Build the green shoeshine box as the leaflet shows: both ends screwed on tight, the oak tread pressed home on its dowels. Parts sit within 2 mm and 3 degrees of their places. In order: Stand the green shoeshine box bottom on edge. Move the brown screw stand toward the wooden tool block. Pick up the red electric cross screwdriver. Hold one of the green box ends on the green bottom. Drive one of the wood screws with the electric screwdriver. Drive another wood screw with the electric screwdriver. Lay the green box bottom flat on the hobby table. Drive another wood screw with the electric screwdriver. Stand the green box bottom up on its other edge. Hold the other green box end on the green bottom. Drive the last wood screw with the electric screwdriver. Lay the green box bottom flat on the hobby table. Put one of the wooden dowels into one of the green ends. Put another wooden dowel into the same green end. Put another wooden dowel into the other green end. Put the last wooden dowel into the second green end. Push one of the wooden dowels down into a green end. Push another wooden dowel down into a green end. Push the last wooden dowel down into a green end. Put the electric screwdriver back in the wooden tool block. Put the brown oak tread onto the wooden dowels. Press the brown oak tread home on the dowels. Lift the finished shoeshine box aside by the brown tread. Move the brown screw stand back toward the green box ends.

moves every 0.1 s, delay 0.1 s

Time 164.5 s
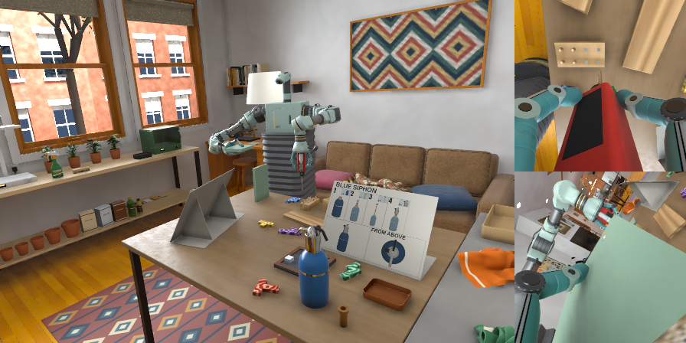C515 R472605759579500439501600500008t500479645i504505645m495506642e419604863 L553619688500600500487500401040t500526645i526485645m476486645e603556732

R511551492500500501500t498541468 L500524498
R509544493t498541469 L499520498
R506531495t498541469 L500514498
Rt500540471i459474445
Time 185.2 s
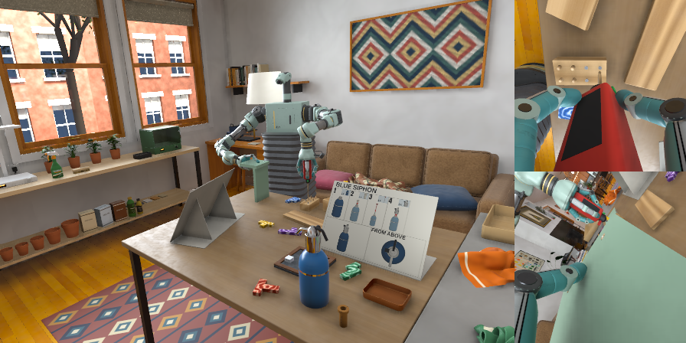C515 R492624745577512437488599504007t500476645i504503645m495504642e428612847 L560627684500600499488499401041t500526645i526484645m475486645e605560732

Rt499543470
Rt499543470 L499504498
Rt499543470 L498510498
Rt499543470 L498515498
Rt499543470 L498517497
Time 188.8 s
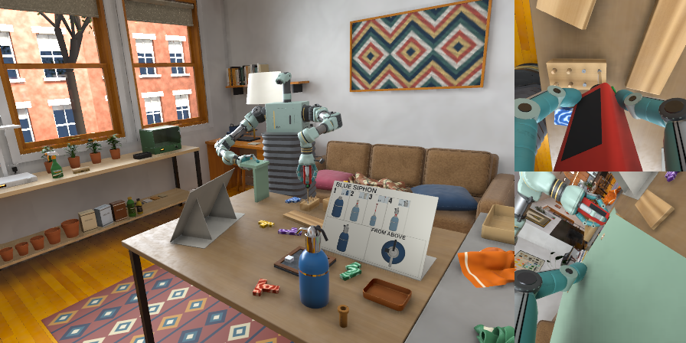C515 R492624745577512437488599504007t500476645i504503645m495504642e428612847 L559634684499600499488499401040t500526646i526484645m475486645e605564732

Rt499543470 L499507497
Rt499543470 L499506497
Rt498543470
Rt498543470i465473454
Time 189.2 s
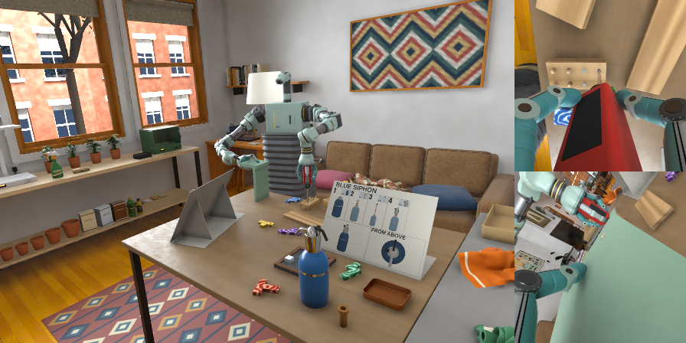C515 R492624745577512437488599504007t500476645i504503645m495504642e428612847 L559634684499600499488499401040t500526646i526484645m475485645e605564732

Rt498543470
Rt498543470
Rt498543470
Rt498543470
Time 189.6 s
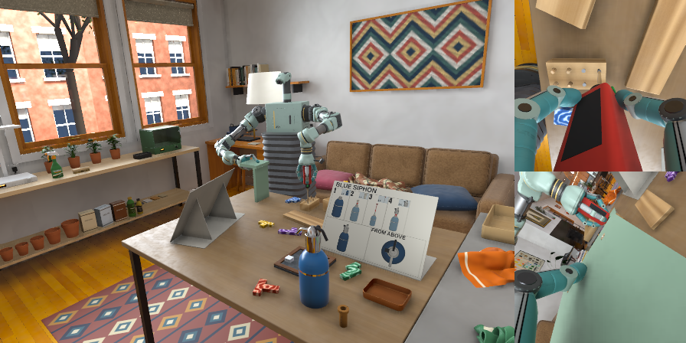C515 R492624745577512437488599504007t500476645i504503645m495504642e428612847 L559634684499600499488499401040t500526646i526484645m475485645e605564732

Rt498543470
Rt498543470
Rt498543470
Rt498543470
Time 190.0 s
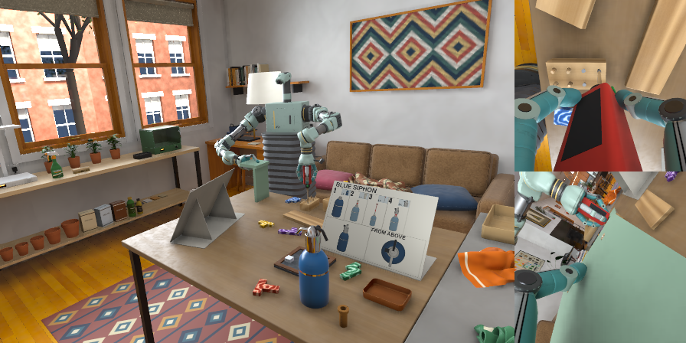C515 R492624745577512437488599504007t500476645i504503645m495504642e428612847 L559634684499600499488499401040t500526646i526484645m475485645e605564732

Rt498543470 L500504497
Rt498543470 L500502497
Rt498543470 L499500497
Rt498543470 L499496497
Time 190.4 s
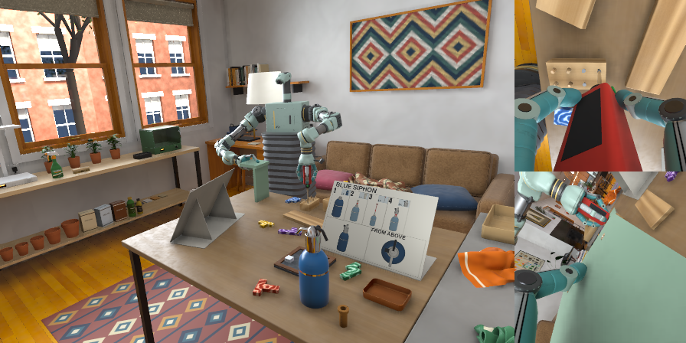C515 R492624745577512437488599504007t500476645i504503645m495504642e428612847 L559634684499600499488499401040t500526646i526484645m475486645e605564732

Rt498543470 L499492498
Rt498543470 L499487498
Rt498543470 L499484498
Rt498543470 L499483498
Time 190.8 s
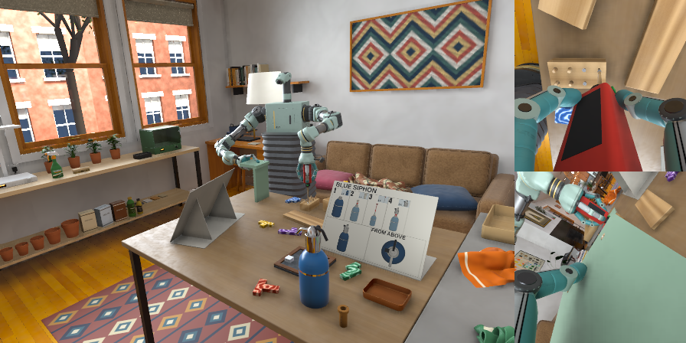C515 R492624745577512437488599504007t500476645i504503645m495504642e428612847 L559631684499600499488499401040t500526646i526484645m475486645e606562732

Rt498543470 L498482497
Rt498543470 L498484497
Rt498543469 L498488497
Rt498543470 L498492498
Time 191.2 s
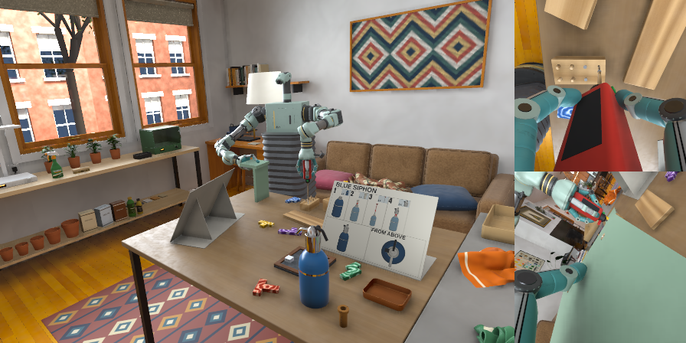C515 R492624745577512437488599504007t500476645i504503645m495504642e428612847 L559625684499600499488499401040t500526646i526484645m475486645e606559732

Rt498543470
Rt498543470
Rt498543470i465473455
Rt498543470
Rt498543470
Rt498543470 L499499497
Rt498543470 L499495497
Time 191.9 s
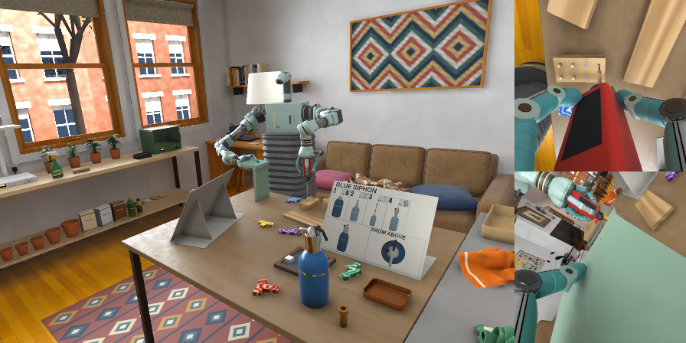C515 R492624745577512437488599504007t500476645i504503645m495504642e428612847 L559624684499600499488499401040t500526646i526484645m475486645e606558732

Rt498543470 L497488499
Rt498543470 L490478505
Rt498543470 L480468511
Rt498543470 L470461519
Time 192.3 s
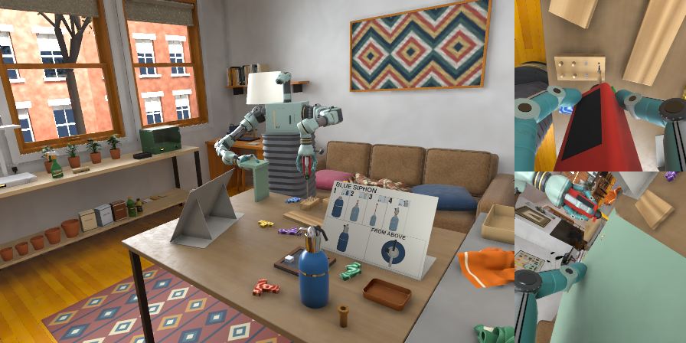C515 R492624745577512437488599504007t500476645i504503645m495504642e428612847 L558619685499600499488499401040t500526646i526484645m475486645e606554733

Rt498543470 L463458524
Rt498543470 L460457527501499499500
Rt498543470 L459457528
Rt498543470 L458458528
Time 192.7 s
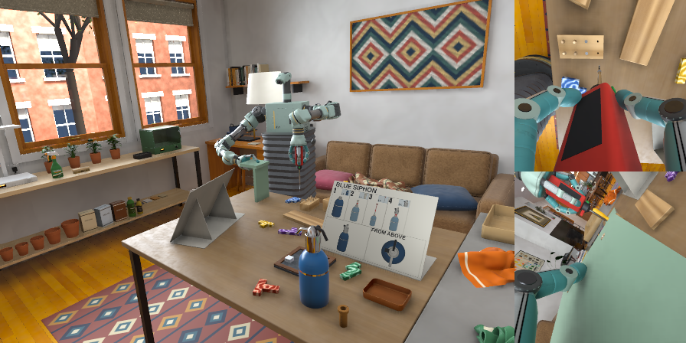C515 R492624745577512437488599504007t500476645i504503645m495504642e428612847 L546605693499600499488499401040t500526646i526484645m475486645e600546733

Rt498543470 L458459529
Rt498543470 L458461529
Rt498543470 L458463530
Rt498543470 L456465530
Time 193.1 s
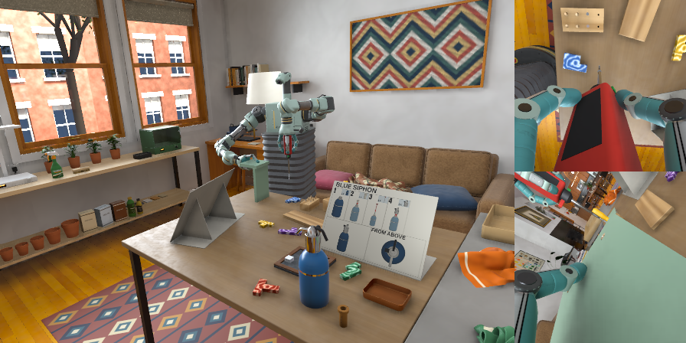C515 R492624745577512437488599504007t500476645i504503645m495504642e428612847 L533591703500600499489499401040t500526646i526484645m475486645e591537735

Rt498543470 L454468531
Rt498543470 L452471533
Rt498543470 L450473535
Rt498543470 L449477536
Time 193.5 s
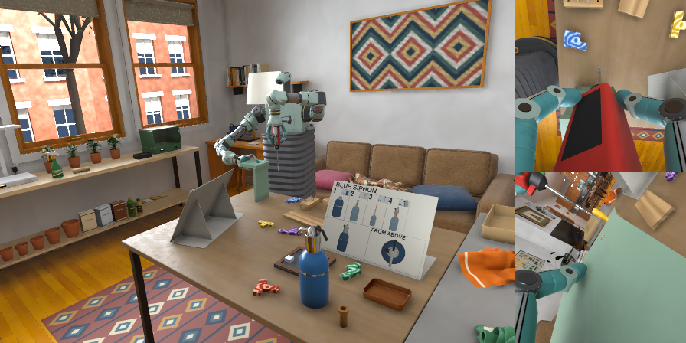C515 R492624745577512437488599504007t500476645i504503645m495504642e428612847 L518581714500600499489499401040t500526646i526484645m475486645e579531738

Rt498543470 L449479536
Rt498543470 L448482536
Rt498543470i466473456 L450482535
Rt498543470 L457485530
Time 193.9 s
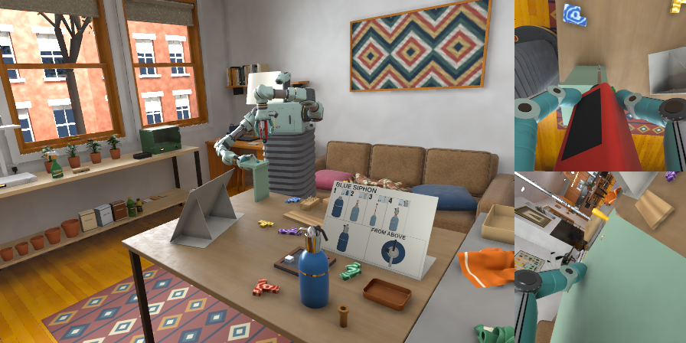C515 R492624745577512437489599504007t500476645i504503645m495504642e428612847 L501574726500600499489499401040t500526646i526484645m475486645e563526744

Rt498543470 L467489522
Rt498543470 L480494511
Rt498543470
Rt498543470
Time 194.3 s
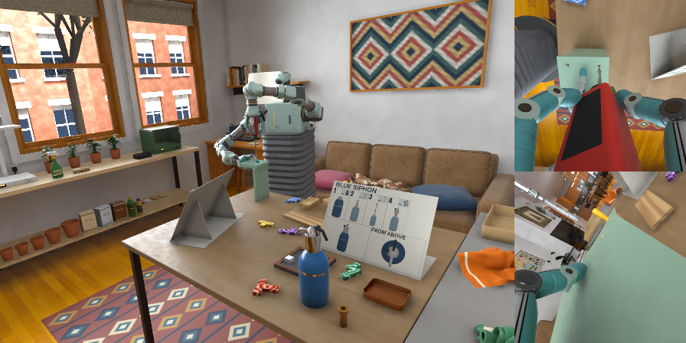C515 R492624745577512437489599504007t500476645i504503645m495504642e428612847 L490570734500600499489499401040t500526646i526484645m475486645e556525749

Rt498543470 L499500497
Rt498543470
Rt498543470
Rt498543470
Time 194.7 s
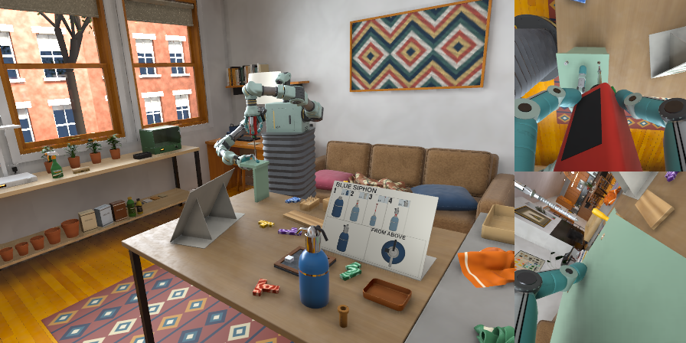C515 R492624745577512437489599504007t500476645i504503645m495504642e428612847 L490570734500600499489499401040t500526646i526484645m475486645e555525749

Rt498543470 L499503498499500500500
Rt498543470 L499507498499501500500
Rt498543470 L500512498
Rt498543470 L500516498500502500500
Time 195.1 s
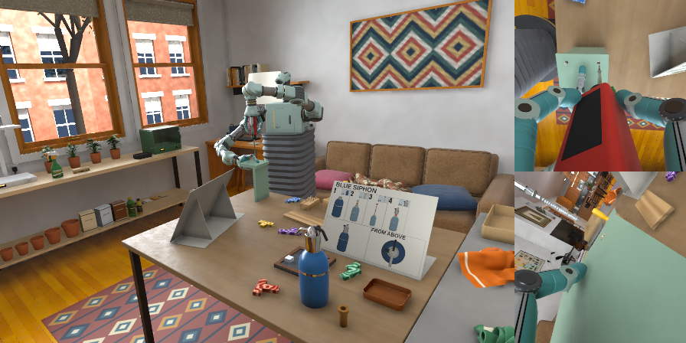C515 R492624745577512437489599504007t500476645i504503645m495504642e428612847 L490571734500600498488498401040t500526646i526484645m475486645e556525748

Rt498543470 L500517498
Rt498543470 L499516498
Rt498543470 L499514498
Rt498543470 L499514498
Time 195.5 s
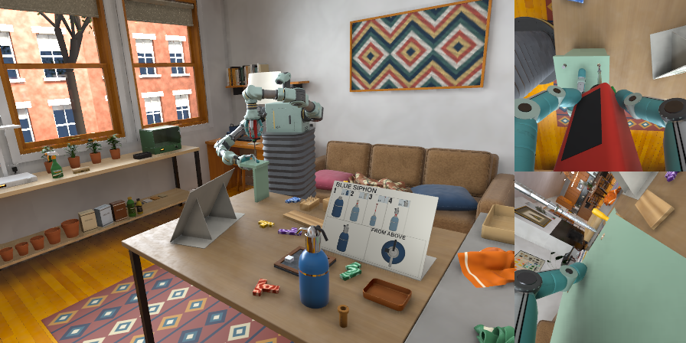C515 R492624745577512437489599504007t500476645i504503645m495504642e428612847 L490576734500600498487498401040t500526646i526484645m475486645e556528747

Rt498543470 L500513498
Rt498543470 L500512497
Rt498543470 L499508497
Rt498543470
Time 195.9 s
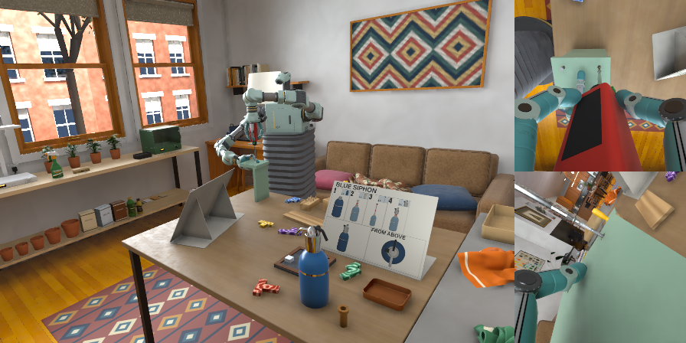C515 R492624745577512437489599504007t500476645i504503645m495504642e428612847 L490580734500600498487498401040t500526646i526484645m475486645e557531745

Rt498543470
Rt498543470i466473457
Rt498543470 Lt501469483
Rt498543470
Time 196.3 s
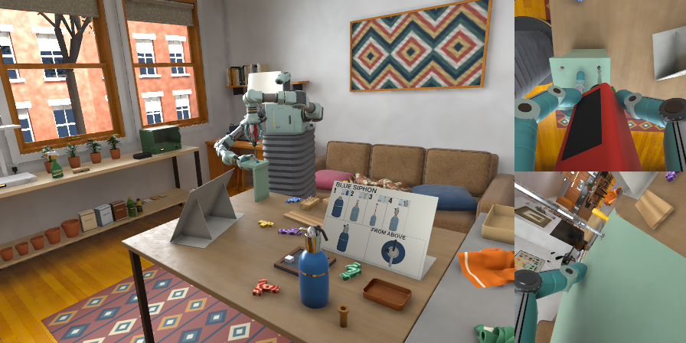C515 R492624745577512437489599504007t500476645i504503645m495504642e428612847 L490581734500600498487498401040t500526646i526484645m475486645e557531745

Rt498543470 L500501497
Rt498543470 L500504497
Rt498543470 L500507497
Rt498543470 L499509497
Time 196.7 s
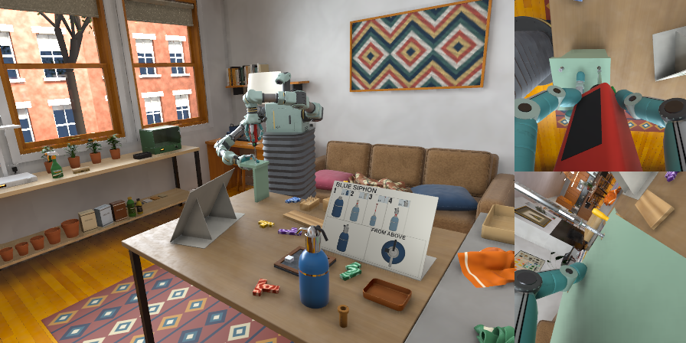C515 R492624745577512437489599504007t500476645i504503645m495504642e428612847 L490582734500600498487498401040t500526646i526484645m475486645e557532745

Rt498543470 L499509497
Rt498543470 L499510497
Rt498543470 L499511497
Rt498543470
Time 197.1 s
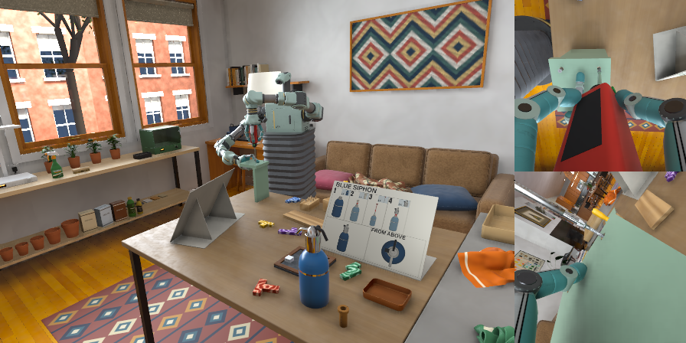C515 R492624745577512437488599504007t500476645i504503645m495504642e428611847 L490582735499600498487498401040t500526646i526484645m475486645e557532745

Rt498543470
Rt498543470
Rt498543470
Rt498543470 L499511497
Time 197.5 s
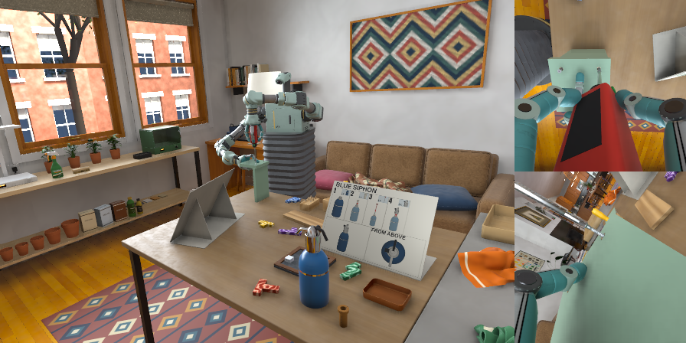C515 R492624745577512437488599504007t500476645i504503645m495504642e428612847 L490583735499600498487498401040t500526646i526484645m475486645e557532745

Rt498543470
Rt498543470
Rt498543470
Rt498543470 L499510496
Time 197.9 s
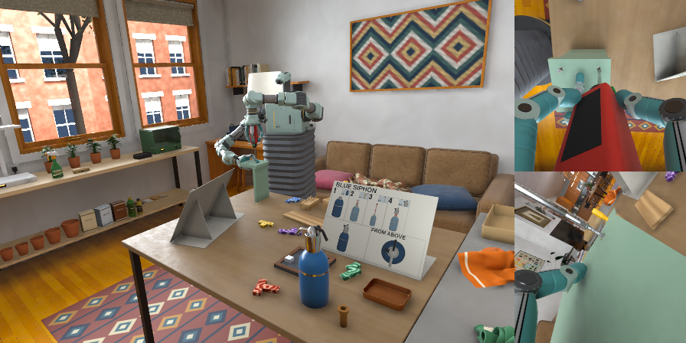C515 R492624745577512437488599504007t500476645i504503645m495504642e428612847 L490583735499600498487498401040t500526646i526484645m475486645e557532745

Rt498543470 L499511496
Rt498543470
Rt498543470
Rt498543470
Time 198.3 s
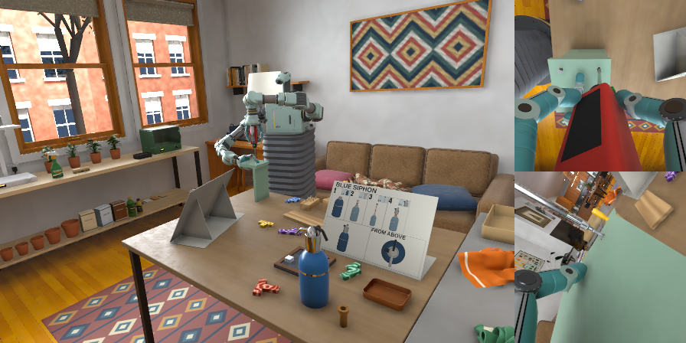C515 R492624745577512437488599504007t500476645i504503645m495504642e428612847 L490583735499600498487498401040t500526646i526484645m475486645e557533745

Rt498543470
Rt498543470 L499510497
Rt498543470
Rt498543470
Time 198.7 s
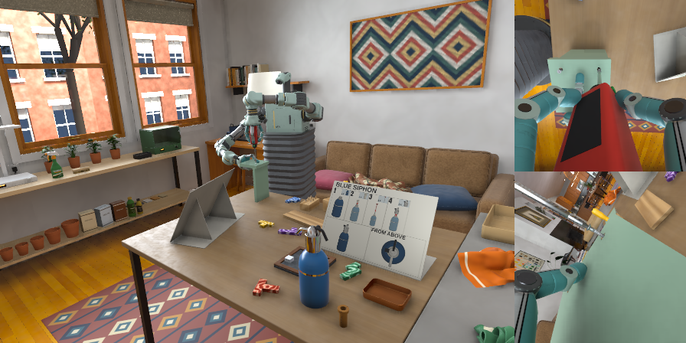C515 R492624745577512437488599504007t500476645i504503645m495504642e428612847 L490584735500600498488498401040t500526646i526484645m475486645e557533745

Rt498543470i467473458
Rt498543470
Rt498543470
Rt498543470
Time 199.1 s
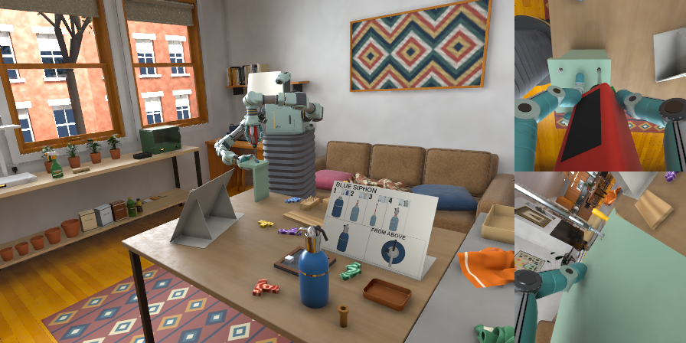C515 R492624745577512437488599504007t500476645i504503645m495504642e428612847 L490584735500600498488498401040t500526646i526484645m475486645e557533745

Rt498543470 L499510497
Rt498543470 L499512497
Rt498543470 L499515497
Rt498543470 L499518496
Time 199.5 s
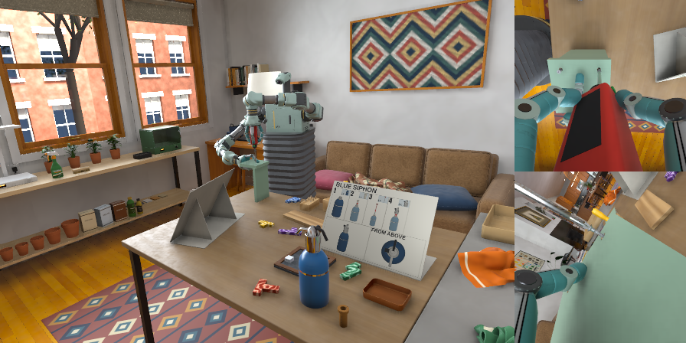C515 R492624746577512437488599504007t500476645i504503645m495504642e428612847 L490584735499600498488498401040t500526646i526484645m475486645e557533744

Rt498543470 L499520496t500461473i453528459m547527458
Rt498543470 L499521496
Rt498543470 L499522496
Rt498543470 L499523496
